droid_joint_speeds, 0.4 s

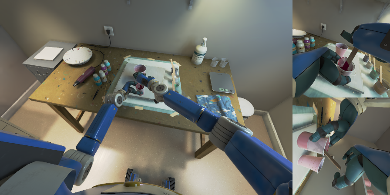R joints 47 10 -60 61 -50 -13 34, 707 130 230, 92 6 -38, 2 97 22, 32, tips 16 14 109, 16 79 109, 6 44 74. L joints 10 9 -5 81 -150 28 -135, 656 155 150, 43 -70 -56, -85 -52 0, 47, tips 15 -14 124, 21 -76 125, 4 -76 125. Torso joints 769. Camera 127 15 789, 59 11 -80, 18 -98 0

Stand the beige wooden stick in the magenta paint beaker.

[-0.07, 0.42, -0.27, 0.70, 0.41, -0.35, -0.20, 0.67, 0.000, 0.000, 0.000, 0.000, 0.000, 0.000, 0.000, 0.000, 0.000, 0.00, 0.00, 0.00, 0.00, 0.00, 0.00, 0.00, 0.66, 0.000, 0.000, 0.000, 0.000, 0.000, 0.000, 0.000, 0.000, 0.000, 0.000]
